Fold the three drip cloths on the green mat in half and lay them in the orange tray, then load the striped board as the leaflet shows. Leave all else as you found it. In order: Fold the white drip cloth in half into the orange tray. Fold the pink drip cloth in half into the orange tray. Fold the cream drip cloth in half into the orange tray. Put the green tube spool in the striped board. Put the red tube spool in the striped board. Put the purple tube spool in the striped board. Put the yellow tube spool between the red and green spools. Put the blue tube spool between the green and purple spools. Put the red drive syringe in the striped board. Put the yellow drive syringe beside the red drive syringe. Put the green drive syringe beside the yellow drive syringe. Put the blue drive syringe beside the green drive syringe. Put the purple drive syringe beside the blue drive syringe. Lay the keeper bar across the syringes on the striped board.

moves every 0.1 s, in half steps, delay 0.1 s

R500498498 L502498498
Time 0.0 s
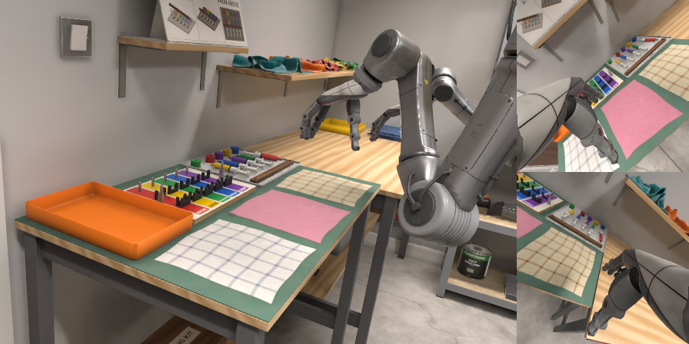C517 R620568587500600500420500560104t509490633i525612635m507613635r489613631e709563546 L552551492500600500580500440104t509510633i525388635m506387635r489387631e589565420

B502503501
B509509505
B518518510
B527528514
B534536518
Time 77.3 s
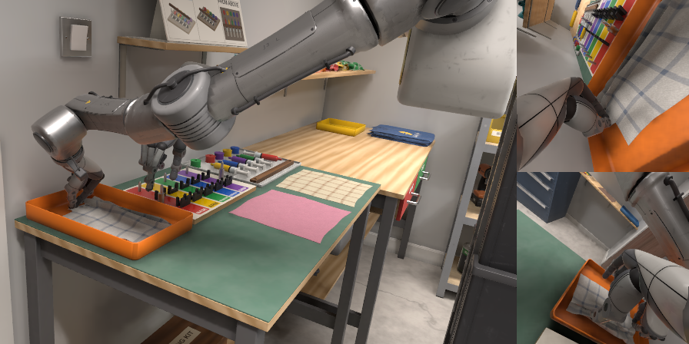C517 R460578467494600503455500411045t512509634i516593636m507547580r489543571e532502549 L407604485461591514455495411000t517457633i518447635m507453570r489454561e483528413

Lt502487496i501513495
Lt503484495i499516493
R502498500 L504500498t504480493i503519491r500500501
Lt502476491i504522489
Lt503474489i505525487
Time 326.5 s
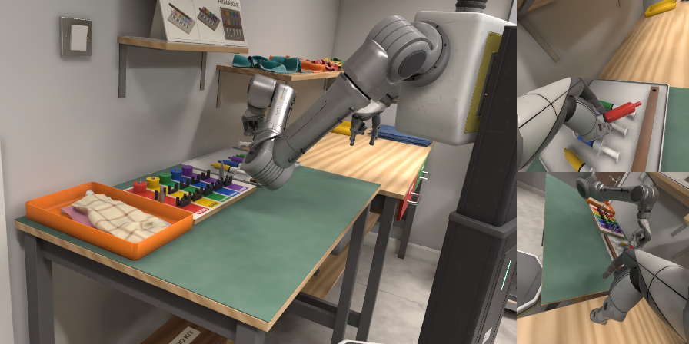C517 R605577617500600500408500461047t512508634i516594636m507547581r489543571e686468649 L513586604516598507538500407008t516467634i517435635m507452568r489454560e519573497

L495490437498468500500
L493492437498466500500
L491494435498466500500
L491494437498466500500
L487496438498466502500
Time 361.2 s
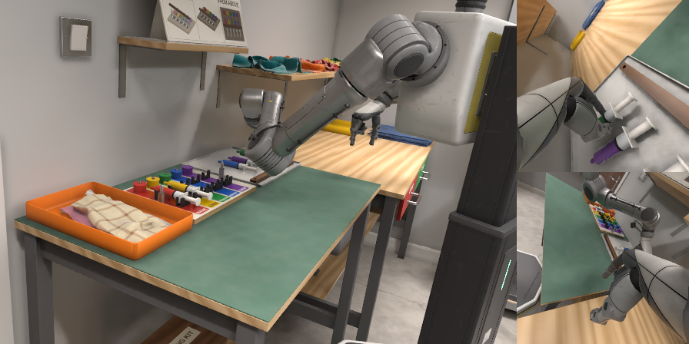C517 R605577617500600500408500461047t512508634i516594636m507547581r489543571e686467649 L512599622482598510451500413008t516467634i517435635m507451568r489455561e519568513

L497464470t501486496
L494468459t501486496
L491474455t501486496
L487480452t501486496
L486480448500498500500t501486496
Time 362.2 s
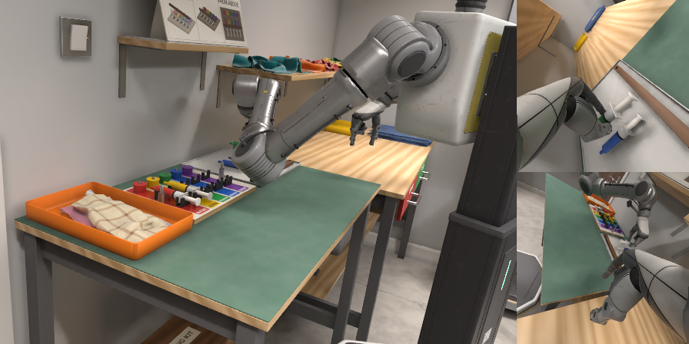C517 R605577617500600500408500461047t512508634i516594636m507547581r489543571e686468649 L505587598481598510453500412008t516467634i517435635m507451568r488453560e512568494

L466488420498498498500t501486496
L466490420t501486496
L467494418498498500500t501486496
L466496420t501486496
L466496422t501486496
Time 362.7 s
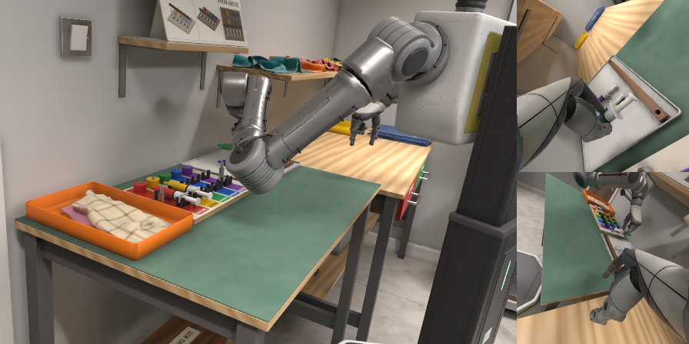C517 R605577617500600500408500461047t512508634i516594636m507547581r489543571e686468649 L496585578481598510454500411008t516467634i517435635m507451568r488453560e509568476

L468498424t501485496i502512496
L470500424t501485496e505492436
L472502425t501486496
L472502427t501486496i502513496
L472504428t501486496
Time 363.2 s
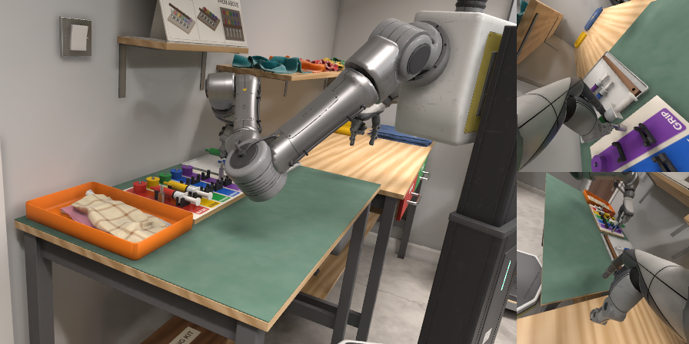C517 R605577617500600500408500461047t512508634i516594636m507547581r489543571e686468649 L488585559481598509454500411008t516467634i517434635m507451568r488453560e510565458

L471506430t501486496
L473506435t501486496
L473506437t501487496
L474506441t501487496
L474506443500498500500t501487496e512490463
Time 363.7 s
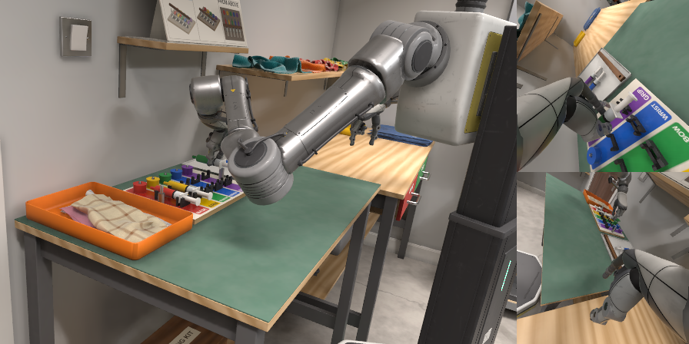C517 R604577617500600500408500461047t512508634i516594636m507547581r489543571e686468649 L481587542481598509454500411008t516466634i517434635m507451568r488453560e512560442

L474506445t501487496e512492467
L476508445t501487496e512490467
L479510453t501487496
L484512464t501487496
L488514477t501487496
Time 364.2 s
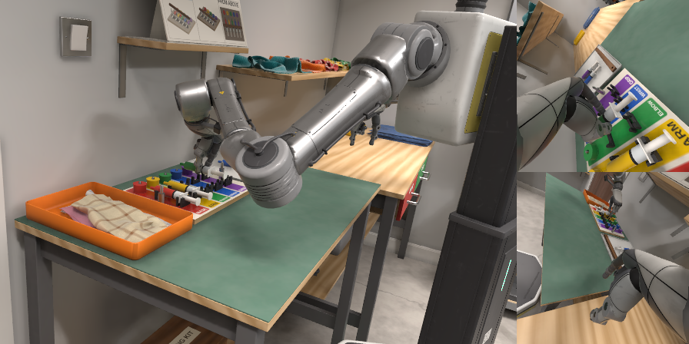C517 R604577617500600500408500461047t512508634i516594636m507547581r489543571e686468649 L475589530482598509455500411008t516466634i517434635m507451568r488453560e515558433

L495516487t501487497
L501518494t501487497
L502516498t501487496
L502510498t501487496
Lt501487496
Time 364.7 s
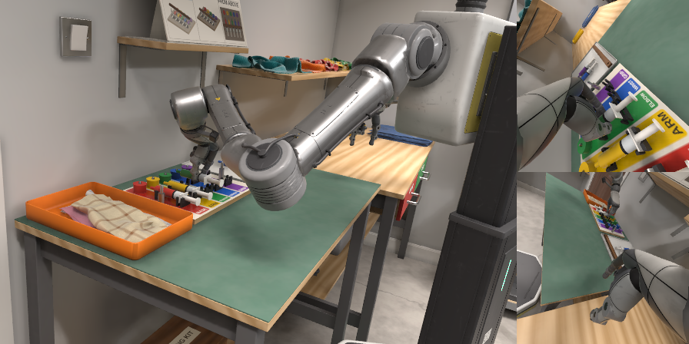C517 R604577617500600500408500461047t512508634i516594636m507547581r489543571e686468649 L473594527482598509455500411008t516466634i517434635m507451568r488453560e517558431

L502500498t501487496
Lt501486496
Lt501486496
Lt501486496
Lt501486496
L502498502t501486496
Lt501486496
Lt501486496
Lt501486496
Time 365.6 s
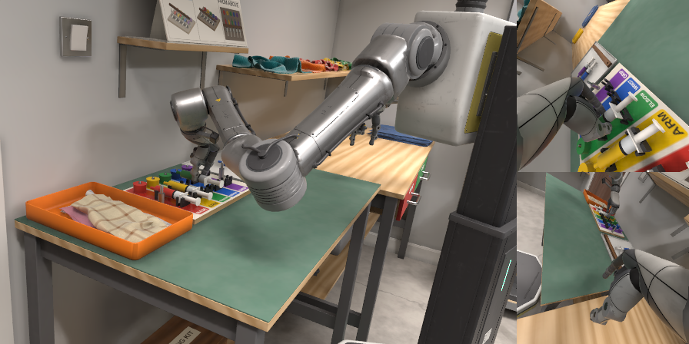C517 R604577617500600500408500461047t512508634i516594636m507547581r489543571e686468649 L473594528482598509455500411008t516467634i517434635m507451568r488453560e517558431

Lt501486496
Lt501486496
L502500500494500503500t501486496
L502504502487500507500t501486496
L504506502489500507500t501486496
L502506500t500486496
L502506498t500486496
